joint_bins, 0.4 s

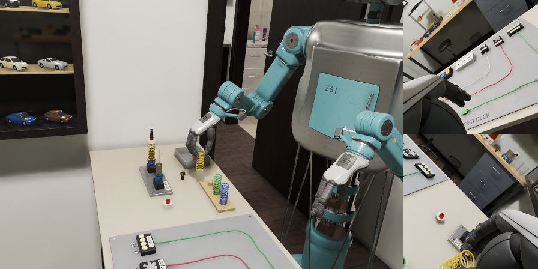R joints 5 26 -7 122 7 -86 34, 432 -302 138, 0 0 -100, 96 -29 0, 19, tips 15 29 124, 24 63 125, 7 63 125. L joints 6 6 -18 132 -6 -96 17, 402 162 173, 0 0 -100, -100 0 0, 96, tips 15 12 123, 21 -106 124, 4 -106 125. Torso joints 366. Base. Camera 1147 507 645, -61 -69 -38, -76 64 6

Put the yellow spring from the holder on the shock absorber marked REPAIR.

185 136 135 94 155 108 108 10 128 128 128 128 128 128 128 128 128 128 128 128 128 128 128 128 255 128 128 128 128 128 128 128 128 128 128 128 128 128
